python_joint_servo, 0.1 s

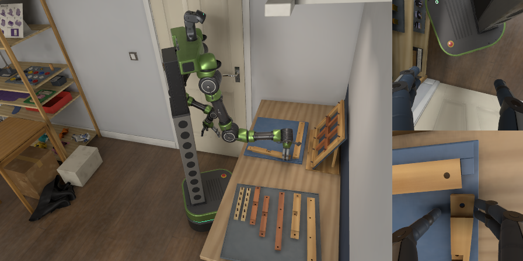R joints 21 8 87 40 -88 100, 521 -317 815, 0 1 -100, -50 -86 0, 58, tips 0 -38 145, 12 37 146, -12 37 147. L joints -24 -41 103 1 -98 1, 90 215 684, 7 -3 -100, -92 39 -7, 126, tips 0 75 145, 12 -74 147, -12 -74 147. Torso joints 670. Base. Camera -122 -1704 2205, 4 80 -60, 98 -15 -13
right.servo_j([0.373, 0.142, 1.515, 0.694, -1.540, 1.746])
right.gripper.move(0.058)
right.move_thumb(0.000, -0.038, 0.145)
right.move_index(0.012, 0.037, 0.146)
right.move_middle(-0.012, 0.037, 0.147)
left.servo_j([-0.419, -0.723, 1.806, 0.011, -1.706, 0.018])
left.gripper.move(0.126)
left.move_thumb(0.000, 0.075, 0.145)
left.move_index(0.012, -0.074, 0.147)
left.move_middle(-0.012, -0.074, 0.147)
torso.move(0.670)
base.move(0.000, 0.000, 0.000)

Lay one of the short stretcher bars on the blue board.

right.servo_j([0.366, 0.145, 1.510, 0.694, -1.534, 1.750])
